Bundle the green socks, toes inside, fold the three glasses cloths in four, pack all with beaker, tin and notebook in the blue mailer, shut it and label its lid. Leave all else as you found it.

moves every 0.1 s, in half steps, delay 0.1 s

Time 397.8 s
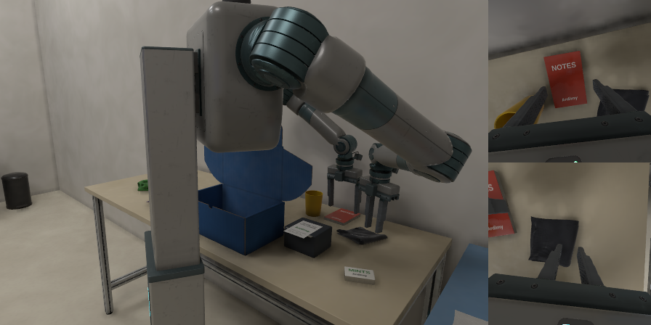C513 R615622510498600503545503411035e608537425 L603623563506600505569500428105e541503594

R502518498 L498520500
R500508498 L499508496
hold
hold
hold
R498502498 L498502500
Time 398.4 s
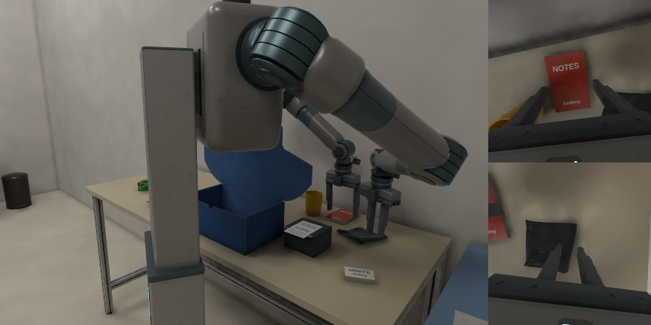C513 R615624510499600503545503411035e607538425 L602626563507600506569500428105e541505594

R496508497 L500508500500500500496
R496518497e493504507 L500516500
R496522499502500500500e493504509 L502520500
R498520500 L500518500
R498514500 L500514500502498500500
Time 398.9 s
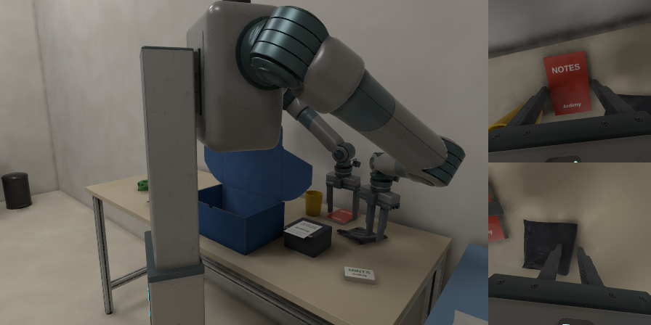C513 R615628511499600504545504411035e606539426 L603629563506600506569500428101e542507593

R498508498500500500500
hold
hold
hold
L498498498500500500496
hold
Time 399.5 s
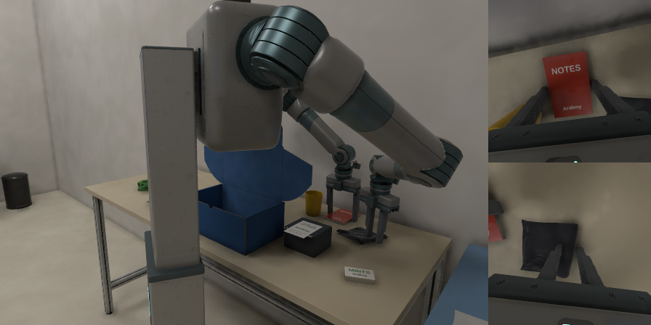C513 R615629511499600503545504411035e605539426 L603630564506600507570500428099e542508592

L498498498500500500496
L498496498500500500496
L498496498500500500496
L498496498500500500496
L498498498500500500496
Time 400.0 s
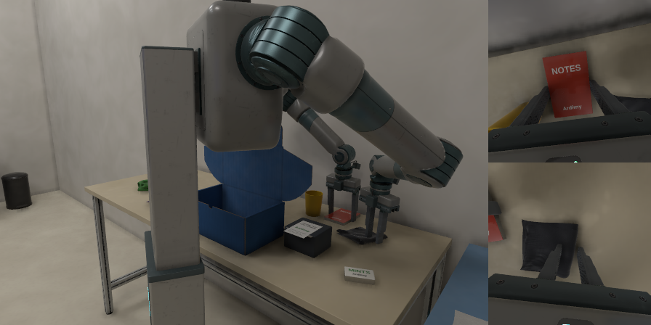C513 R615629511499600503545504411035e605539426 L603630564506600506570500428090e542508592

hold
L500498498500500500496
hold
hold
L498498498
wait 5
R498500498
R498502498
R498504498
R498506498
